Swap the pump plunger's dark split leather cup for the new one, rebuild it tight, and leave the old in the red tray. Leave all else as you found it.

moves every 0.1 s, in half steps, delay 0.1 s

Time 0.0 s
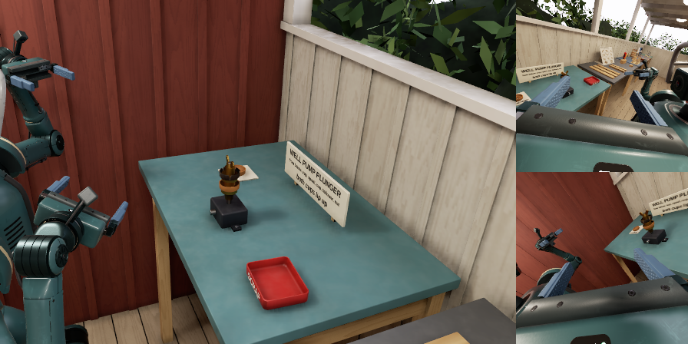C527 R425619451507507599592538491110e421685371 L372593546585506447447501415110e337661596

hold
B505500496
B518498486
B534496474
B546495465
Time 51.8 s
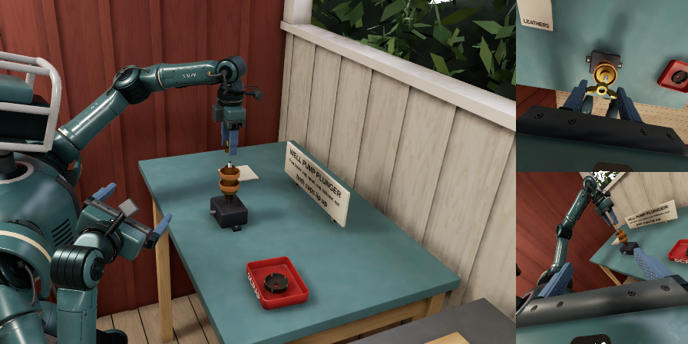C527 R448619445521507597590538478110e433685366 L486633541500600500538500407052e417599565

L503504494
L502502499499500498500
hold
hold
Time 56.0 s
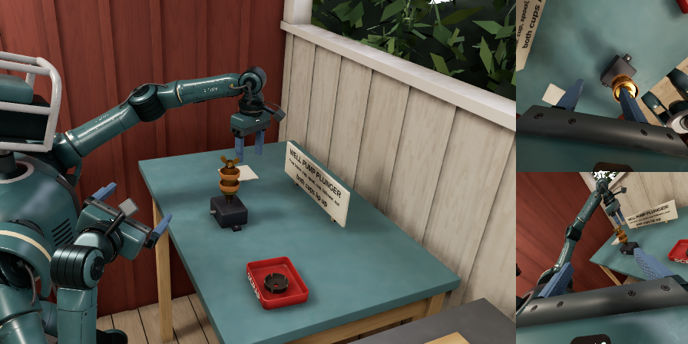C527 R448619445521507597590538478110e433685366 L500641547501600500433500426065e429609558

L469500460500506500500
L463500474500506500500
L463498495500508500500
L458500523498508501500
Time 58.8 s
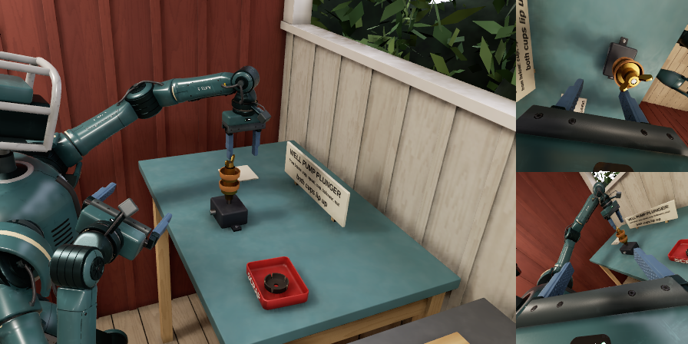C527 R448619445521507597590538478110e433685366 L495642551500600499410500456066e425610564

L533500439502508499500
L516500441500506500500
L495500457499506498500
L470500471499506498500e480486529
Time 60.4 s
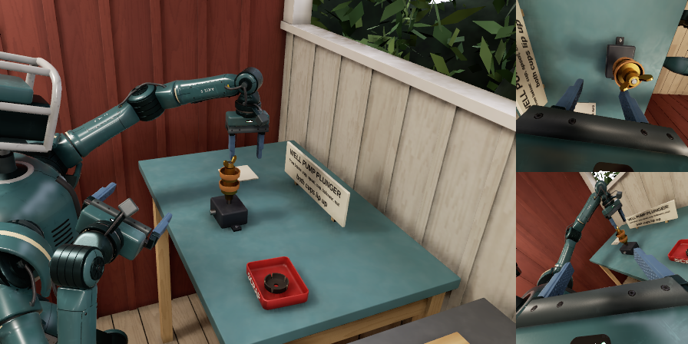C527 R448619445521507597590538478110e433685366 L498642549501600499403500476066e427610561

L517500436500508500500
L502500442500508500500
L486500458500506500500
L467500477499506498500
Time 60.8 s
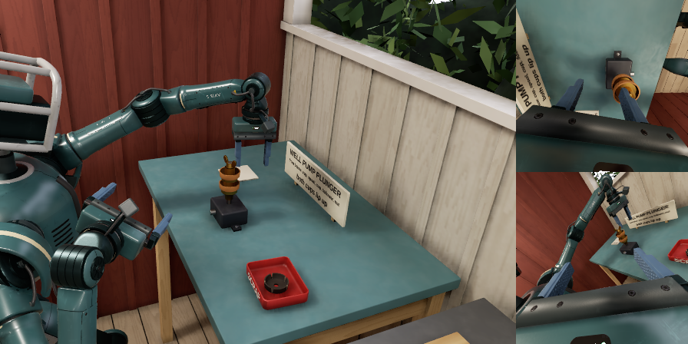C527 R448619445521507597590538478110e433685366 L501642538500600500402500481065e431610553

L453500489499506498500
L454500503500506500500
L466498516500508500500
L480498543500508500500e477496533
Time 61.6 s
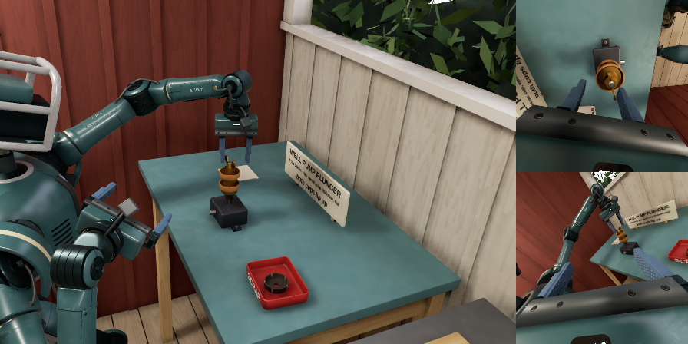C527 R448619445521507597590538478110e433685366 L489643543501600500400501490052e422609568

L484504491500506500500
L488502500500534500500
L497500499500568500500
L500500500501582502500
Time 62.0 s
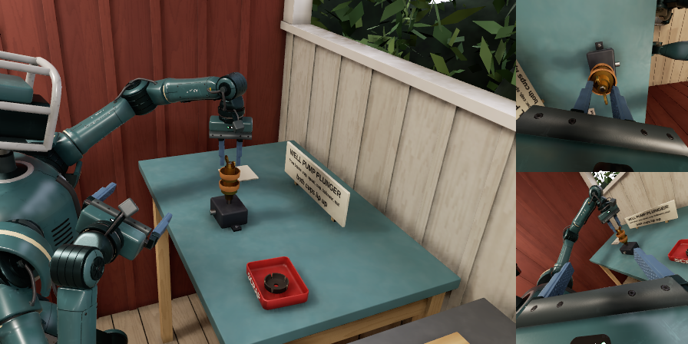C527 R448619445521507598590538478110e433685366 L486643540501600499400501502032e421609570

L500500500500584500500
L500500500500586500500
L500500500500586500497e502502499
L500500500500586500509
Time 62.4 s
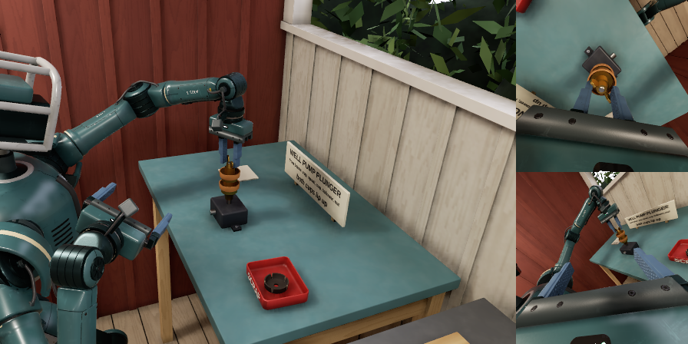C527 R448619445521507597590538478110e433685366 L486643540501600499421501561033e422611571

L500500500500580500490e496490497
L500500500500552500509
hold
hold
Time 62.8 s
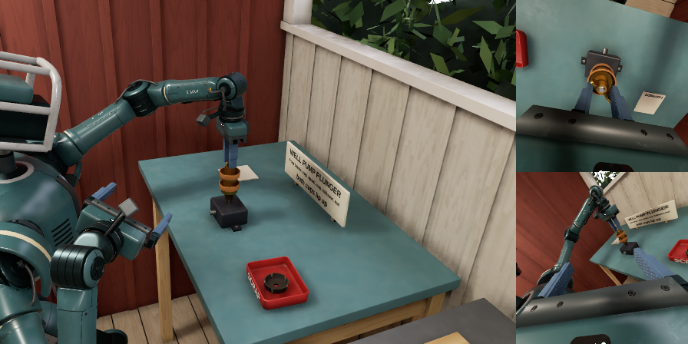C527 R448619445521507597590538478110e433685366 L487643540501600499462501593031e421610570

hold
hold
hold
L500500500500544500500
L500500500500582500500
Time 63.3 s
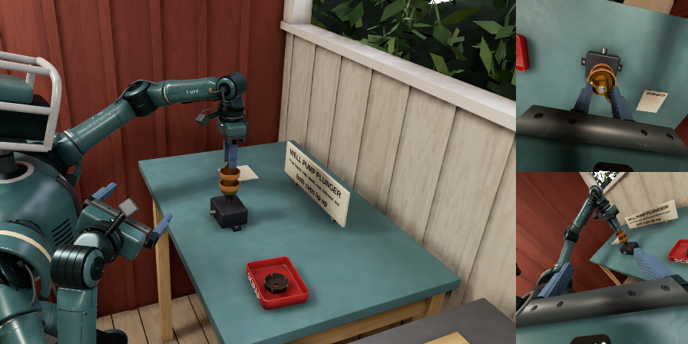C527 R448619445521507597590538478110e433685366 L487643540501600499468501595033e421610570

L500500500500564500500
L500500500500528500500
hold
hold
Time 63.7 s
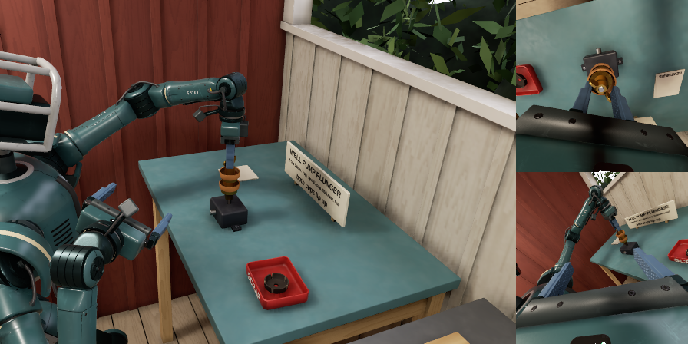C527 R448619445521507598590538478110e433685366 L487643540501600499499501600034e422612571

L499498498500496500516
L499494498500484500540
L500478500500486500540
L498462501500496500540
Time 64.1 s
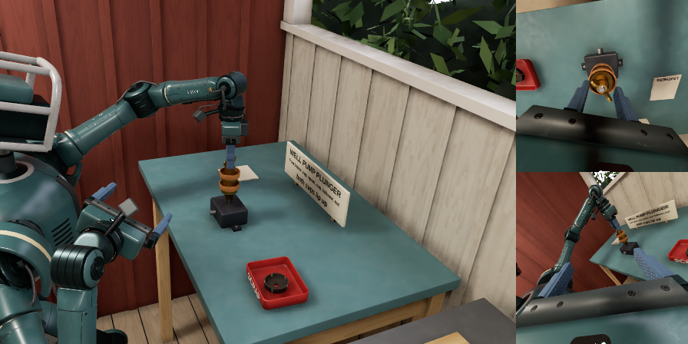C527 R448619445521507597590538478110e433685366 L487642540501600499490501599049e422611570

L493446499500498496540e487466489
L486438499500492491540e472452495
L483450498498484483539e464464513
L486470499498478476500e458484532
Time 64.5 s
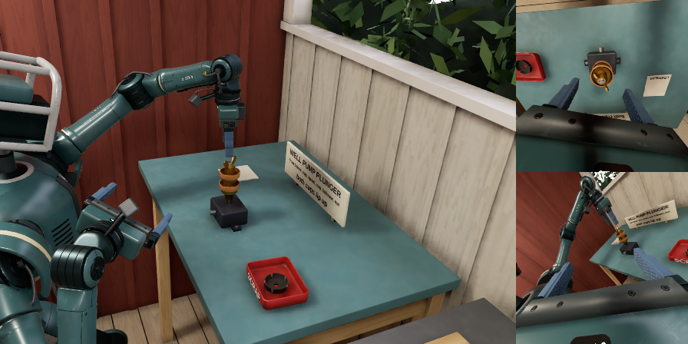C527 R448619445521507598590538478110e433685366 L485630539506600499485502599085e419604568

L484480500496476472500e455490538
L481478499496476472500
L478478498496476472500
L478480498496476472500
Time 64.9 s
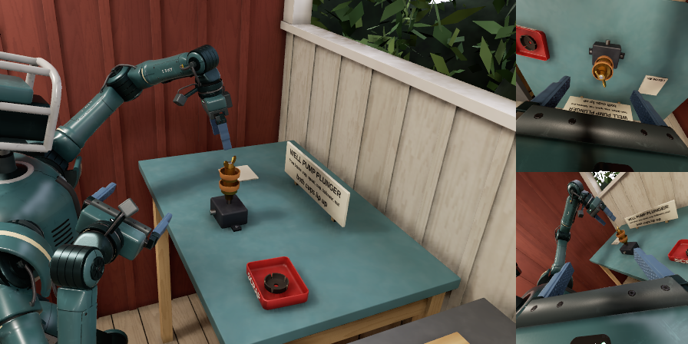C527 R448619445521507598590538478110e433685366 L481625539526596500468509594110e409601576

L478480498496476472500
L480480497496478475500
L486484499497482481500
L491490500498488488500
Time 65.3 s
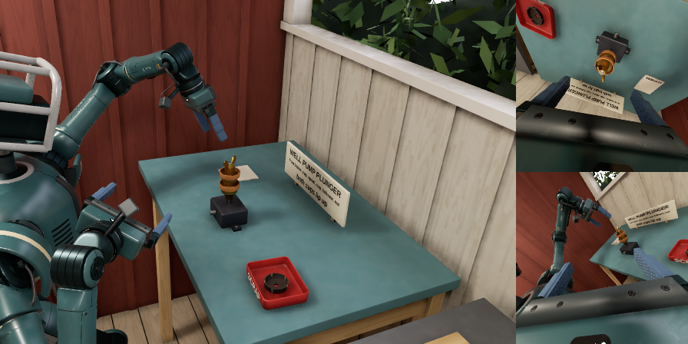C527 R448619445521507598590538478110e433685366 L476621538545589503455519587110e400600582

L496496500499494494500
hold
L500500500500500500500
hold
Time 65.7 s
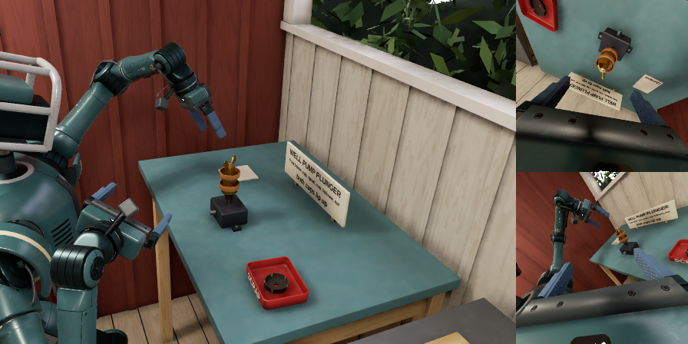C527 R448619445521507598590538478110e433685366 L475620538548587505452522585110e398600583

hold
hold
hold
hold
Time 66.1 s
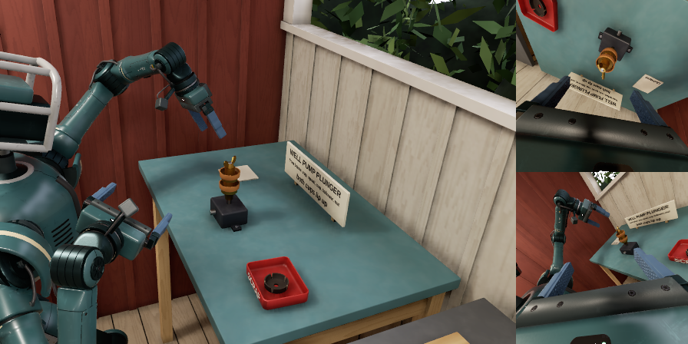C527 R448619445521507597590538478110e433685366 L475620539548587505452522585110e398600583

hold
hold
hold
hold
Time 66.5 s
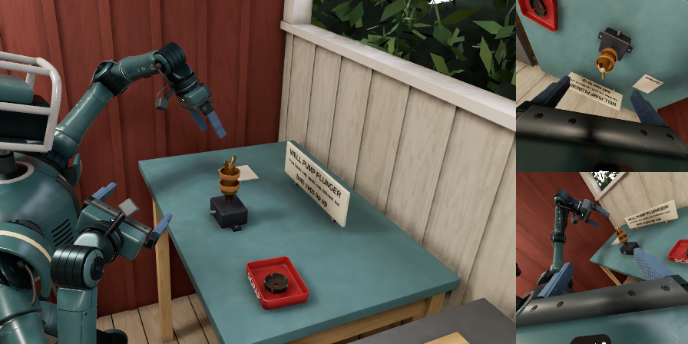C527 R448619445521507597590538478110e433685366 L475620539548587505452522585110e398600583

done
